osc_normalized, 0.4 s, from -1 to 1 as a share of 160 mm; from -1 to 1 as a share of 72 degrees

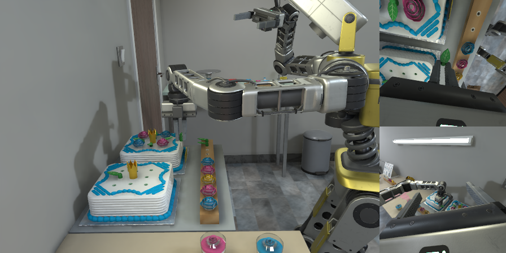R 353 -71 1360, 57 82 -9, 80 -53 27, 110. L 522 182 1000, -1 4 -100, -96 -28 0, 12. Base. Camera 114 1044 1344, 38 -87 -31, -92 -38 -5

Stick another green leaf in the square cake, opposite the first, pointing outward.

[0.000, 0.000, 0.000, 0.000, 0.000, 0.000, -1.00, 0.088, 0.321, 0.001, -0.009, 0.002, -0.429, 0.82, 0.000, 0.000, 0.000]
